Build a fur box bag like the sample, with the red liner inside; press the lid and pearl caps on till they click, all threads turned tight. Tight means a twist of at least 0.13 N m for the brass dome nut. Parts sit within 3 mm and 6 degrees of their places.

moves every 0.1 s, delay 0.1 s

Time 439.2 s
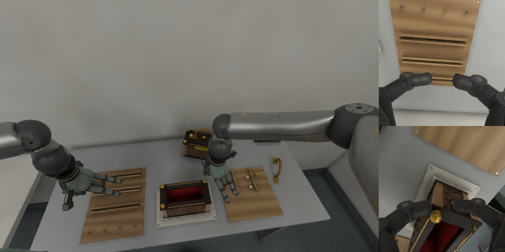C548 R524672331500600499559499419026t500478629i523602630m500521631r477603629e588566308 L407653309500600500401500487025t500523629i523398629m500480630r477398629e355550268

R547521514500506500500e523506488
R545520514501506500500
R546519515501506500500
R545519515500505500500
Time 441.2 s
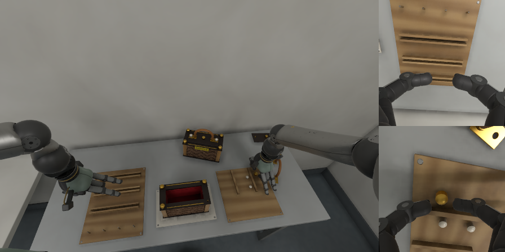C548 R578702351500600500538500407026t500478629i523602630m500521631r477603629e599578298 L406654309500600500401500487025t500523629i523398629m500480630r477398629e354551267

R500508498
hold
R501499499
hold
Rt500502500i500501499m500498500
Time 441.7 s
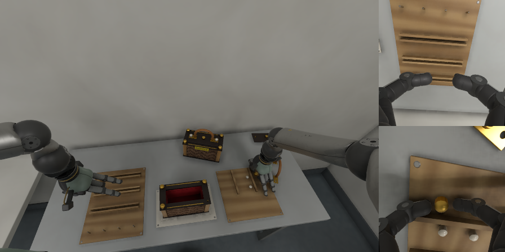C548 R578705350500600500538500408026t500478629i523602630m500521631r477603629e597581298 L406654309500600500401500487025t500523629i523398629m500480630r477398629e354551267

Rt500505500m500495500
hold
Rt500504500m500495500
Rt500503500m500495500
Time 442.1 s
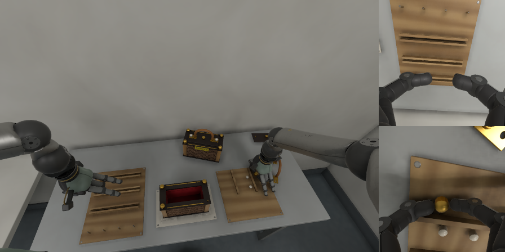C548 R578705350500600500538500408017t500482629i523601631m500516631r477603629e597581298 L406654309500600500401500487025t500523629i523398629m500480630r477398629e354551267

Rt500503500m500495500
Rt500499499m500498498r500499501
Rt500502498i500499501m500494496r500496504
Rt500505496i500496504m500490493r500494505
